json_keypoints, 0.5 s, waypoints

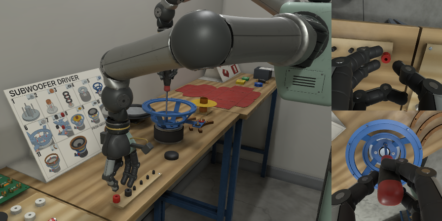R 551 -18 1108, -7 0 -100, -53 -85 4, 25, tips 0 -19 146, 23 1 142, 0 23 150, -23 0 141. L 431 466 922, -1 0 -100, 1 100 0, 18, tips 0 18 145, 23 -15 147, 0 -17 146, -23 20 108. Base. Camera -15 1076 1380, 43 -84 -32, -88 -47 3
{"right": {"points": [559.8, -17.6, 1227.8, 563.0, 1.0, 1107.2, 539.2, -36.7, 1109.0], "thumb": [0.0, -19.2, 146.0], "index": [23.0, 1.4, 142.0], "middle": [0.0, 23.2, 150.0], "ring": [-23.0, -0.2, 141.2]}, "left": {"points": [432.4, 465.1, 1042.1, 431.2, 484.4, 922.1, 430.7, 446.7, 922.0], "thumb": [0.0, 18.0, 145.2], "index": [23.0, -14.8, 146.6], "middle": [0.0, -17.4, 146.4], "ring": [-23.0, 20.5, 108.2]}, "base": [0.0, 0.0, 0.000]}

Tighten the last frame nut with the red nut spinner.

{"right": {"points": [560.8, -22.0, 1225.9, 563.7, -10.1, 1105.6, 541.1, -29.2, 1106.8], "thumb": [0.0, -7.0, 141.7], "index": [23.0, -3.8, 139.1], "middle": [0.0, 16.7, 148.1], "ring": [-23.0, -3.4, 139.6]}, "left": {"points": [432.7, 464.6, 1042.1, 431.4, 483.9, 922.2, 430.9, 446.3, 922.1], "thumb": [0.0, 18.1, 145.1], "index": [23.0, -14.5, 146.5], "middle": [0.0, -17.5, 146.3], "ring": [-23.0, 20.3, 107.9]}, "base": [0.1, -0.1, 0.000]}
